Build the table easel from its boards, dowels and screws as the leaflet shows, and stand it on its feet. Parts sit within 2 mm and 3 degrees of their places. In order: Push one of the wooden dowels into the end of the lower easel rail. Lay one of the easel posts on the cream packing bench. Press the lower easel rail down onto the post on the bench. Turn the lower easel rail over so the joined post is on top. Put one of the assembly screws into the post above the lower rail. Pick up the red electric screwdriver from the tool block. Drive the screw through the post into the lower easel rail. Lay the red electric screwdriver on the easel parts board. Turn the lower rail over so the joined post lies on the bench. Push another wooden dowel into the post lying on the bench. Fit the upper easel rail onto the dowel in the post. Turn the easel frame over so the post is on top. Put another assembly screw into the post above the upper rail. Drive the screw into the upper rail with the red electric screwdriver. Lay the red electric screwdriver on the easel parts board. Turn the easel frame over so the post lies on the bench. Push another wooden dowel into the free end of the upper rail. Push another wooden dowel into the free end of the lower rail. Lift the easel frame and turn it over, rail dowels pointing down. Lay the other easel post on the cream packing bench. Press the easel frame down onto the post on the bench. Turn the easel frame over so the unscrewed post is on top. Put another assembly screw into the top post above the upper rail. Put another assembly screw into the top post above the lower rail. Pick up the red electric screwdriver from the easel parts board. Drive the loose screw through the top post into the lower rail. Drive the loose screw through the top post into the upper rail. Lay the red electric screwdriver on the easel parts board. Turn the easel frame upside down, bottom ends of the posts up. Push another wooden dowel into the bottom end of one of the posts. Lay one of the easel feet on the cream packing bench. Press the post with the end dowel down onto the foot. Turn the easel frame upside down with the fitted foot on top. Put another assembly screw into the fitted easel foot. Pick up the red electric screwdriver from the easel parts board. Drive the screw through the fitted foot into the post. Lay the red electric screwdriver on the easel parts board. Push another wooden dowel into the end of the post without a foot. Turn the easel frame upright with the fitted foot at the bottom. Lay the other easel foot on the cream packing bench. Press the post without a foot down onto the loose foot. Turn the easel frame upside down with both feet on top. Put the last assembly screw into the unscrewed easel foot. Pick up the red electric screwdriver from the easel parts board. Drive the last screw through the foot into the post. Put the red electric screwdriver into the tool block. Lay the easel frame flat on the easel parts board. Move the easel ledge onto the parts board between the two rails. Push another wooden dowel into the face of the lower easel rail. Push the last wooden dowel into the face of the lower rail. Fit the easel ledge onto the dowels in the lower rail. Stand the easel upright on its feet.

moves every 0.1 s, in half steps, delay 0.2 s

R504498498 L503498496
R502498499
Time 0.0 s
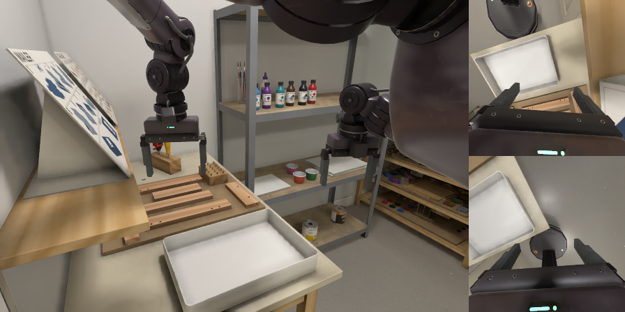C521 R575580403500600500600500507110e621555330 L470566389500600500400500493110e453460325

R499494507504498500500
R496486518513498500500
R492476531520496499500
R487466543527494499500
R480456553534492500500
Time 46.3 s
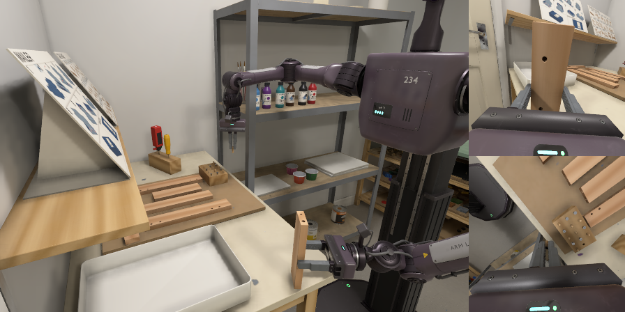C521 R504599525500600500401500511006e567517559 L542622386400500506506500600059e640569340

R531482396
R530482394
R529482397e459462452
R529482397e458460445
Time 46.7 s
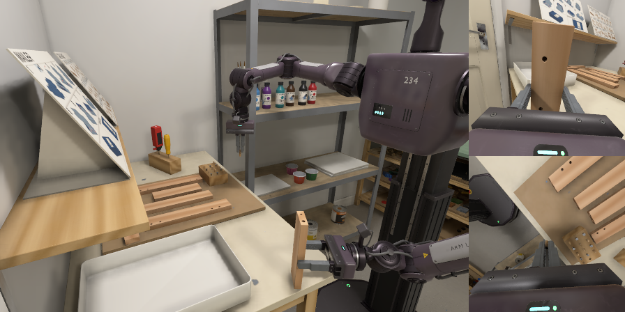C521 R512595503500600501401500511006e561512553 L542622386400500506506500600059e640569340

R529482397
R529484397499498498500
R528482395e459466427
R528482395e464464422
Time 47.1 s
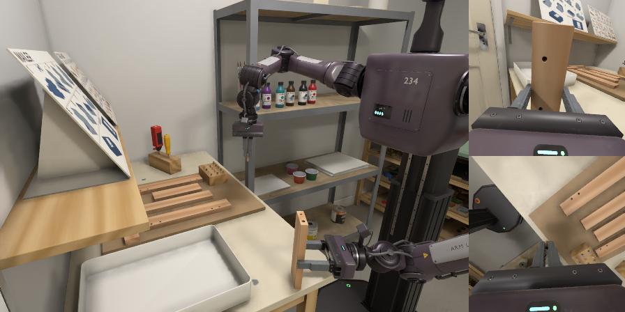C521 R518591480500600501401500511006e552504540 L542622386400500506506500600059e640570340

R529482397e467472420
R530482398e471480418
R529482397e478476410
R529482397e483478407
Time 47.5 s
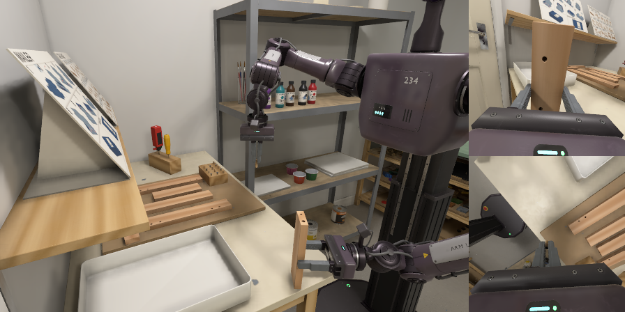C521 R524588457501600501401501510006e545497522 L542622386400500506506500600059e640569340

R528482397e488482409
R528484397e496478403
R528484399500498500500e508474399
R528482399e511482401
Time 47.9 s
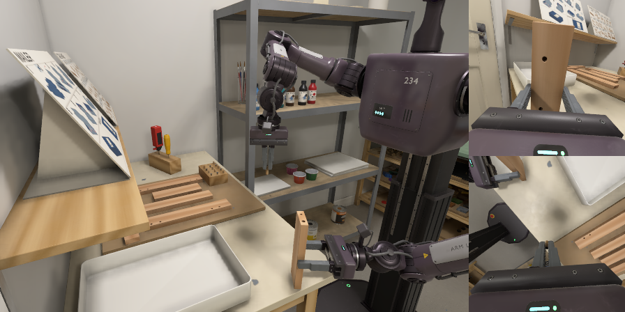C521 R531584434501600500401501510006e543492501 L542622386400500506506500600059e640569340

R528482399e513494405
R528484397e518502405
R528486397e526504403
R524486399e533508404
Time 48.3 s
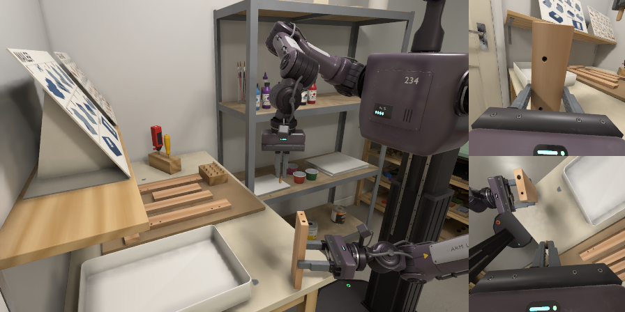C521 R537581411501600501400501509006e547490479 L542622386400499506506499600059e640570340

R521492406498498501500e538512408
R518500414e541518415
R511508435
R506514461
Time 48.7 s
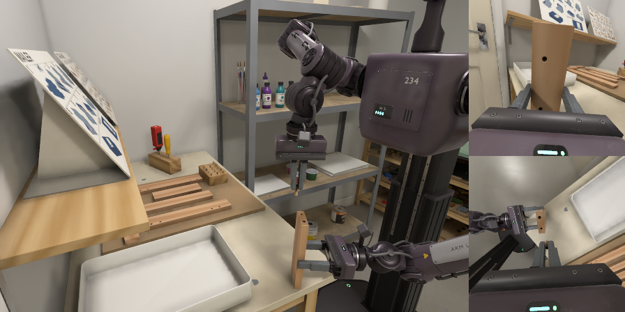C521 R542579389501600501400501509006e555492459 L542622386400499506506499600059e640570340

R502514483
R501512497
hold
hold
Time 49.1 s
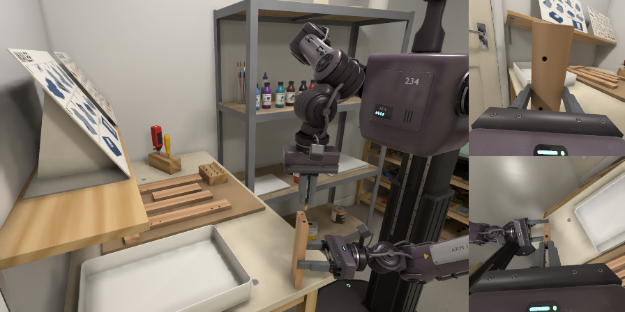C521 R544582381501600501400501509006e558495453 L542622386400499506506499600059e640570340

hold
R502500504
R502500504
R502502504
R502506504
R502512504502500499500
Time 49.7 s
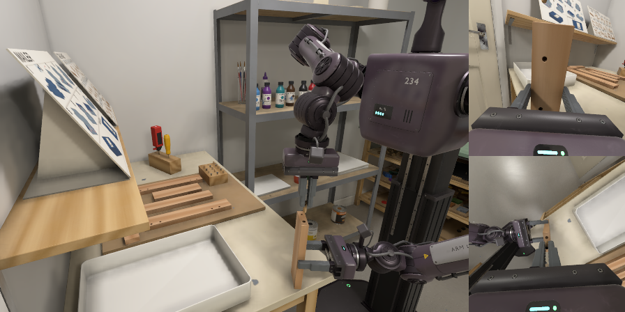C521 R544582381501600500400501509006e558495453 L542622386400499506506499600059e640570340

R502522504504500500500
R502528504
R502526504
R502522504500500500500
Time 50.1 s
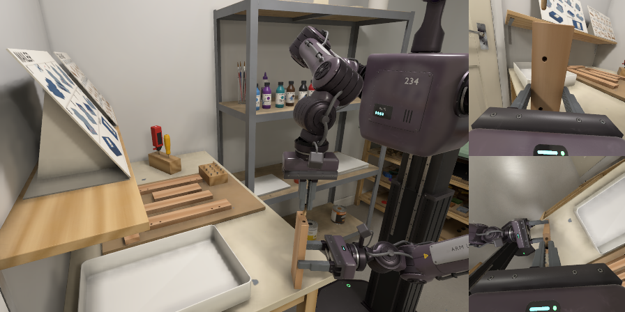C521 R544586381501600503400501509006e558498451 L542622386400500506506499600059e640570340

R502520504
R501514502
R502514504
R502514504
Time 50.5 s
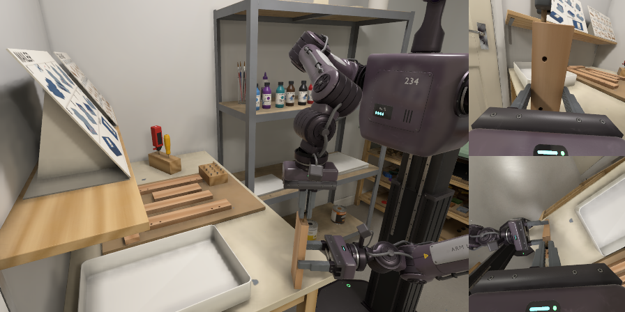C521 R544590381501600503400500509006e558500451 L542622386400500506506499600059e640570340

R501514502
R501512502502500499500
hold
hold
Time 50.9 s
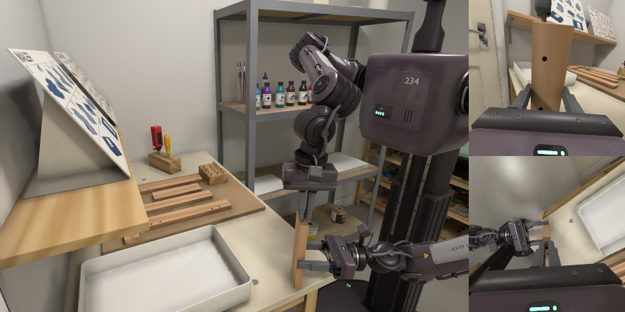C521 R544591381501600503400501509006e558501450 L542622386400500506506499600059e640569340

R502510504
R502508504500500500514
R502506504
R502504504
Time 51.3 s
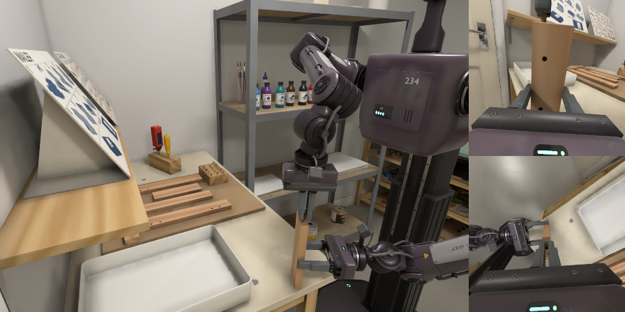C521 R544591381501600503400500509006e558501450 L542622386400500506506499600059e640570340

hold
hold
R501498502
R502492504
R502484504
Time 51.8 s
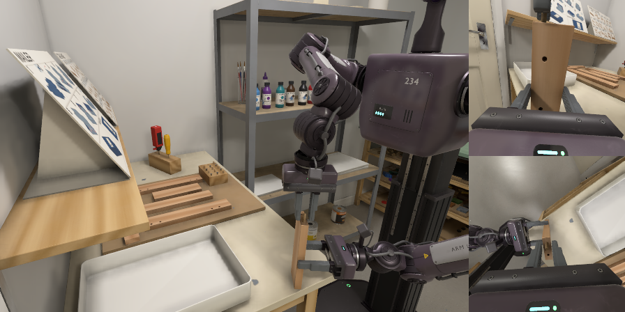C521 R544592381501600503400501509020e558501450 L542622386400500506506499600059e640570340

R502480504
R501480502
R501484502
hold
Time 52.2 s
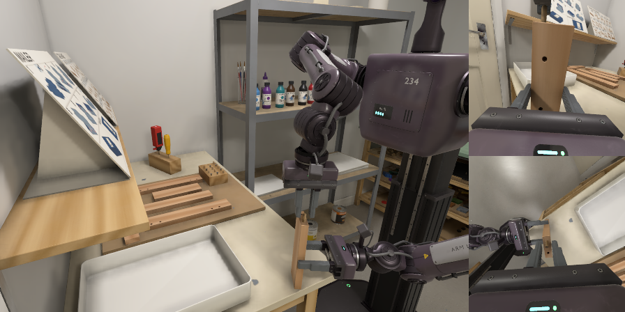C521 R544589381501600503400500509020e558499451 L542622386400500506506499600059e640570340

R502498504
R502500504500500500480
hold
hold
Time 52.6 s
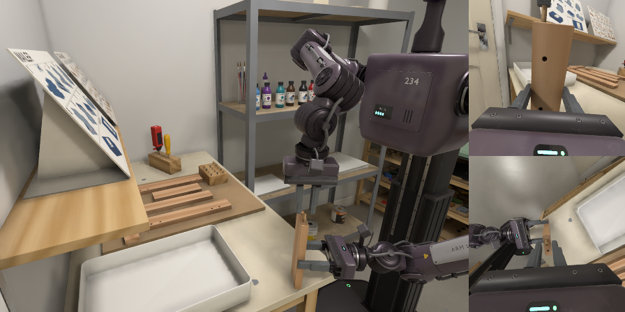C521 R544587381501600503400500509020e559499451 L542622386400500506506499600059e640570340

hold
hold
hold
hold
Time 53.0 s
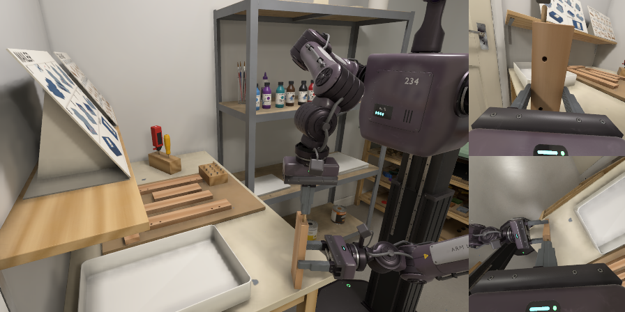C521 R544587381501600503400500509000e559499451 L542622386400500506506499600059e640570340

R502500504
R502502504
R502508504
R500512504
R500514504
R502516504
R502522504
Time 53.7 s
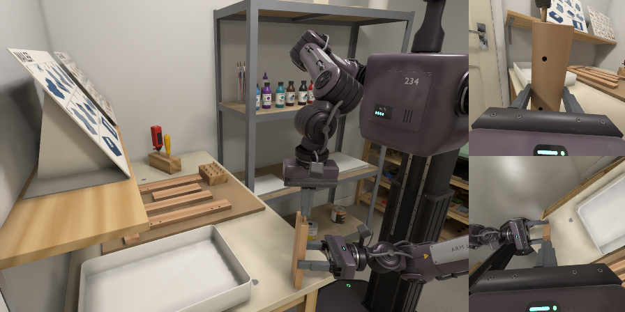C521 R544589381501600503400500509000e558500451 L542622386400500506506499600059e640569340

R501528502
R499532503
R502536504e499516494
R502540504e499516494
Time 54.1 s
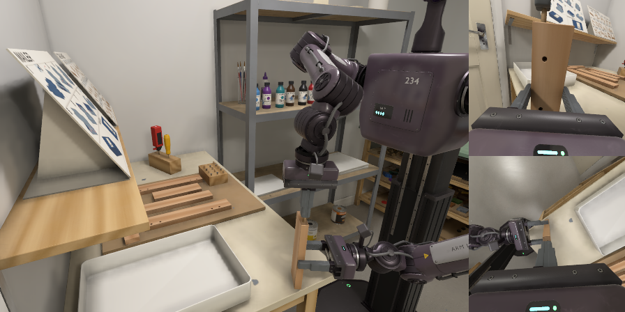C521 R544590381501600503400500509000e558501450 L542622386400500506506499600059e640569340

R502542504
R502542504
R502542504
R502542504
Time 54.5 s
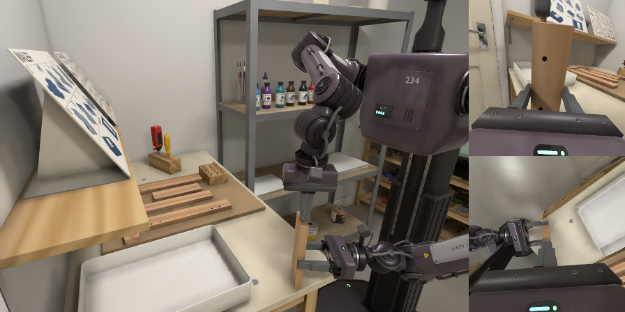C521 R544592381500600503400500509000e559501450 L542622386400500506506499600059e640569340

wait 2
R503534505
R503524505
R501506506
R496486509499502498540
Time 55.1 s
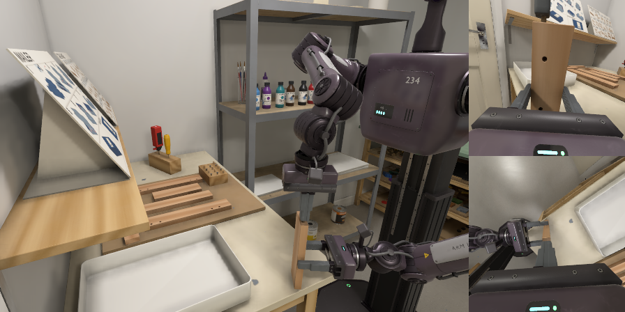C521 R544592381500600503400500509000e559501450 L542622386400500506506499600059e640569340

R483476523498508501540
R470474538497512504540
R453492556496520505540
R440512570494526505540 L503500501
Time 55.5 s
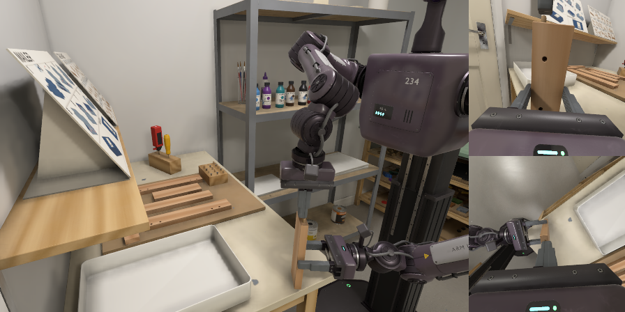C521 R541589384500600503401500513000e555498455 L542622386400500506506499600059e640570340

R433524578495528507540e459506569 L507490505508498498500
R431526579495528507540e466506565 L512478510520498499500
R433524578495528507532 L520472517536500499500
R434526580495528507500 L526478525547502500500
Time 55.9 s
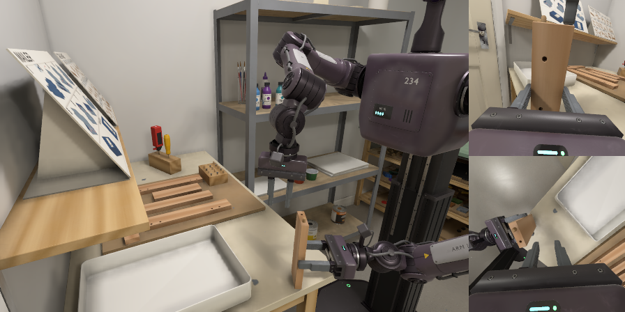C521 R527592399496600499405496532045e546499471 L543621386400500505505495600059e641569339

R432528581494528505500 L528482528554502499500
R429528580494528505500 L528484528555500498500e511506503
R428526578494528505500 L528488528555500498500e512510505
R430526577494528505500 L528492528557500497500e529518507
